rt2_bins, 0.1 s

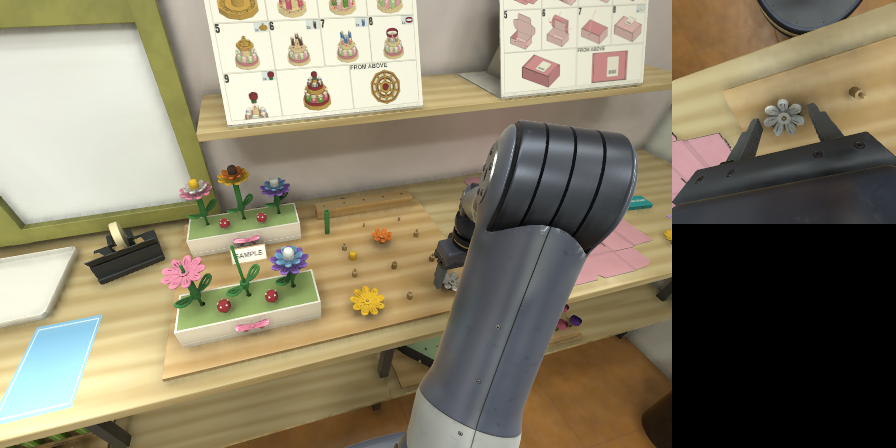R 416 -249 46, 1 0 -100, -1 100 0, 68. Base. Head -14 41. Camera 22 132 634, 73 -18 -66, -24 -97 0

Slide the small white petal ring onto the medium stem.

0 128 128 128 128 128 128 140 128 128 128 128 128
